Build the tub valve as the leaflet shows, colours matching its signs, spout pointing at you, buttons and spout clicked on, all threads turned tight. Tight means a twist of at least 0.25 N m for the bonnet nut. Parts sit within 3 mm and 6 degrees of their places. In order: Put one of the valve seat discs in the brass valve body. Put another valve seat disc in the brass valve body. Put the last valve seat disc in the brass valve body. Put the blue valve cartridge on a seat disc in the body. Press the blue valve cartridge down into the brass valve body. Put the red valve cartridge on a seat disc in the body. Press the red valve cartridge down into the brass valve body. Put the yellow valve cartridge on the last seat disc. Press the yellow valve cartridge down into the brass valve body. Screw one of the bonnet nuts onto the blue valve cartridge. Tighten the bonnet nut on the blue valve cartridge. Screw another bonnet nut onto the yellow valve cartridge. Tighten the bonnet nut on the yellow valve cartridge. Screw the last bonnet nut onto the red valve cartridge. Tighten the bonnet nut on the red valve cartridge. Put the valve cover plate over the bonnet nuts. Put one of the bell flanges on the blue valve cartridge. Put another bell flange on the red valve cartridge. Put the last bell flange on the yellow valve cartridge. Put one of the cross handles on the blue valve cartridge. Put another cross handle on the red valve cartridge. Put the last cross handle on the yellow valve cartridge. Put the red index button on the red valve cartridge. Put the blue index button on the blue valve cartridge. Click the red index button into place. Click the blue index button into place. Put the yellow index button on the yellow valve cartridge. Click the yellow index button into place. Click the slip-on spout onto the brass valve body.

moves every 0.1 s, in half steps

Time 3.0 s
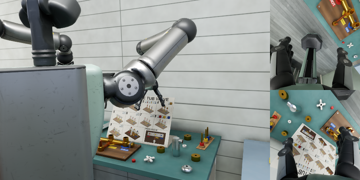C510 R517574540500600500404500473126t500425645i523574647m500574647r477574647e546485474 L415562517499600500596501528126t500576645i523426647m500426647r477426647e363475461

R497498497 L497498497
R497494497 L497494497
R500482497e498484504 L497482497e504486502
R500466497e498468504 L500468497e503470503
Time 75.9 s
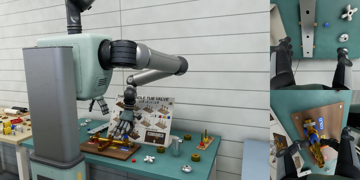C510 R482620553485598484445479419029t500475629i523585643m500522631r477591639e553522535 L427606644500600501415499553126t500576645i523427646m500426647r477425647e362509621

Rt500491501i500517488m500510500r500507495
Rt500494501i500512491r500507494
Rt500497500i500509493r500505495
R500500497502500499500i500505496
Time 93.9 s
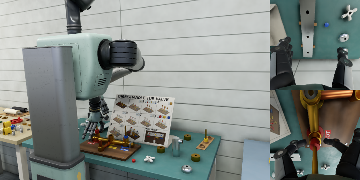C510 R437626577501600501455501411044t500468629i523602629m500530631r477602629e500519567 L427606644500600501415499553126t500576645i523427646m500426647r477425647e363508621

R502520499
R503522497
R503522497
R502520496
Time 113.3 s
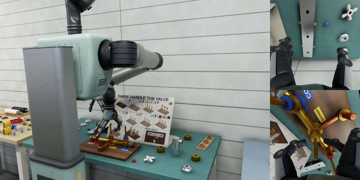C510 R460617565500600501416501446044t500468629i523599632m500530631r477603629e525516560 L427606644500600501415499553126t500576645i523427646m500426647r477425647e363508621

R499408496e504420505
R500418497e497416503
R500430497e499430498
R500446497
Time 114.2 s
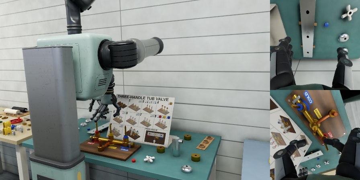C510 R459597565500600501416501446044t500468629i523599632m500530631r477603629e525496560 L427606644500600501415499553126t500576645i523427646m500426647r477425647e363508621

hold
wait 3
Rt500499502i500503498m500502502r500499501
Rt500490510i500496503m500511510r500492506
Rt500474517i500485510m500527516r500483512
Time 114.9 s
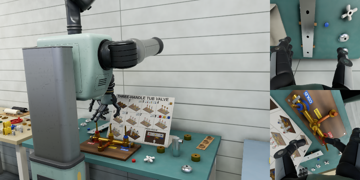C510 R459597565500600501416501446056t500463635i523598633m500537637r477598633e525496560 L427606644500600501415499553126t500576645i523427646m500426647r477425647e363508621

Rt500466515i500477514m500533514r500478514
Rt500469507i500479511m500528506r500479511
Rt500478500
Rm500509499
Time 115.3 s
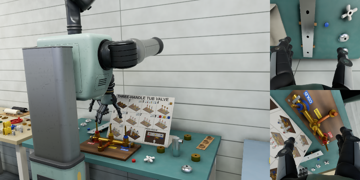C510 R459597565500600501416501446125t500427646i523575646m500570647r477575646e525496560 L427606644500600501415499553126t500576645i523427646m500426647r477425647e363508621

Rm500505499
hold
R510494494500490500500t500503499i500495500m500496500r500496500
R526486488500474500500t500507499i500492500m500492500r500492500
R547486481502458499500t500509499i500490500m500489500r500490500
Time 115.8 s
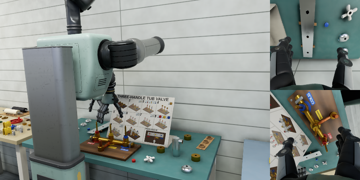C510 R462596564500600501421500439123t500429645i523569647m500569647r477570647e528494558 L427606644500600501415499553126t500576645i523427646m500426647r477425647e363508621

R566494472502444499500t500510500i500490500m500489500r500490500
R583504465499430498500t500509500i500490500m500489500r500490500
R596510461499420498500t500508500i500489500m500489500r500489500e577486436
R601514460500416497500t500507500i500489500m500489500r500489500
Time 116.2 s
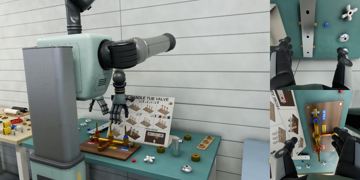C510 R479596558501600500460501408098t500439645i523557647m500555647r477557647e542491548 L427606644500600501415499553126t500576645i523427646m500426647r477425647e363508621

R601516460500412497500t500506500i500489500m500489500r500488500
R602518462499412498500t500507500i500489500m500489500r500488500
R602520462499414498500t500508499i500488500m500489500r500488500
R601520460499412498500t500509499i500490500m500495500r500495500e561506397
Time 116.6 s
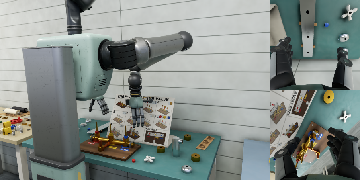C510 R501600550502600500524500403078t500446645i523543646m500542647r477543647e560492528 L427606644500600501415499553126t500576645i523427646m500426647r477425647e363508621

R601520460497412497500t500510500i500495500m500495500r500495500e553504396
R593520464497418497500t500510500i500496500r500496500e546518397
R585520466499424498500t500510500i500498500e540542391
R569516472499438498500t500501500i500498500r500498500e526546411
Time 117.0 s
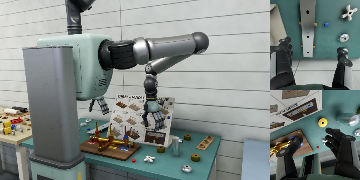C510 R522605542502600499575498434063t500457645i523537647m500538647r477538647e570497504 L428606644500600501415499553126t500576645i523427646m500426647r477425647e363508621

R554512477499454498500t500505500i500495500m500495500r500495500e513524439
R535506485500468497500t500502500i500499500m500499500r500499500e505506466
R512500495m500499500r500499500e501500492
Rt500503500i500502500m500501500r500501500e500502500
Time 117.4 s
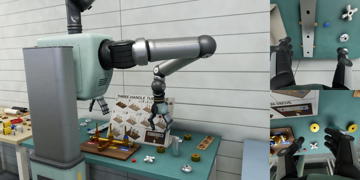C510 R530607539503600500589497454058t500460645i523535647m500535647r477535647e573500494 L428606644500600501415499553126t500576645i523427646m500426647r477425647e363508621

Rt500502500m500501500r500501500
R499498498
hold
hold
hold
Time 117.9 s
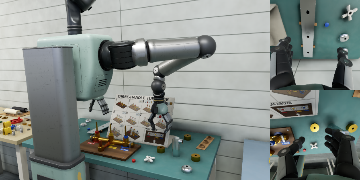C510 R530607539504600500589497454057t500461645i523536647m500536647r477536647e573500494 L428606644500600501415499553126t500576645i523427646m500426647r477425647e363508621

hold
hold
R497498500
hold
R497498500
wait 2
